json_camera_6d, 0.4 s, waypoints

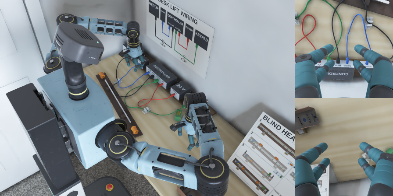R 169 168 1168, 0 70 72, -41 -66 64, 61, tips 19 -39 131, 19 38 131, -19 38 131, -19 -38 131. L -68 -175 1530, 1 69 73, -64 -56 53, 39, tips 19 28 131, 19 -28 131, -19 -28 131, -19 28 131. Base. Camera 1142, 0 -69 -72
{"right": {"position": [0.169, 0.168, 1.168], "rotation": [-0.914, 0.291, -0.283, -0.406, -0.656, 0.636], "gripper": 0.061, "thumb": [0.019, -0.039, 0.131], "index": [0.019, 0.038, 0.131], "middle": [-0.019, 0.038, 0.131], "ring": [-0.019, -0.038, 0.131]}, "left": {"position": [-0.068, -0.175, 1.530], "rotation": [-0.770, 0.467, -0.435, -0.638, -0.557, 0.531], "gripper": 0.039, "thumb": [0.019, 0.028, 0.131], "index": [0.019, -0.028, 0.131], "middle": [-0.019, -0.028, 0.131], "ring": [-0.019, 0.028, 0.131]}, "base": [0.000, 0.000, 0.000]}

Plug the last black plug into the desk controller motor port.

{"right": {"position": [0.194, 0.125, 1.245], "rotation": [-0.979, -0.147, 0.143, 0.205, -0.704, 0.680], "gripper": 0.063, "thumb": [0.019, -0.040, 0.131], "index": [0.019, 0.040, 0.131], "middle": [-0.019, 0.040, 0.131], "ring": [-0.019, -0.040, 0.131]}, "left": {"position": [-0.145, -0.187, 1.519], "rotation": [-0.787, 0.446, -0.427, -0.617, -0.567, 0.546], "gripper": 0.040, "thumb": [0.019, 0.028, 0.131], "index": [0.019, -0.028, 0.131], "middle": [-0.019, -0.029, 0.131], "ring": [-0.019, 0.028, 0.131]}, "base": [0.000, 0.000, -0.001]}
